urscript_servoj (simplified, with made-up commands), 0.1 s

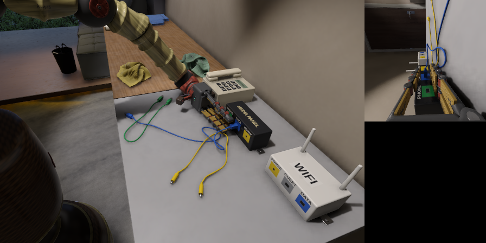R joints 6 58 32 51 -82 90 51, 679 -342 751, -21 -97 -9, 0 9 -100, 30. Torso joints 69. Camera 227 -643 1175, 51 58 -63, 76 -65 1
servoj([0.1017, 1.0109, 0.5644, 0.8879, -1.4346, 1.5695, 0.8843])
rq_move(196)
set_torso([0.069])

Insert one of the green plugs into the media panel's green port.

servoj([0.0699, 0.9462, 0.5703, 0.9306, -1.3670, 1.5290, 0.8493])
